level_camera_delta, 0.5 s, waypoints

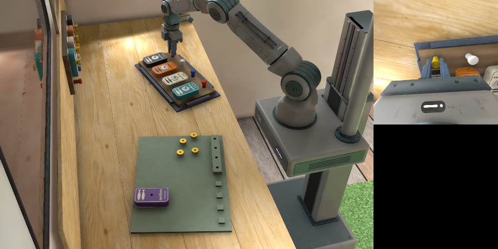R -76 1120 1770, -2 100 1, 50 2 -86, 19. Base. Camera 1174, -1 66 75, 100 1 0

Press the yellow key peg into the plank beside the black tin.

R500514499500500500492 B500500500
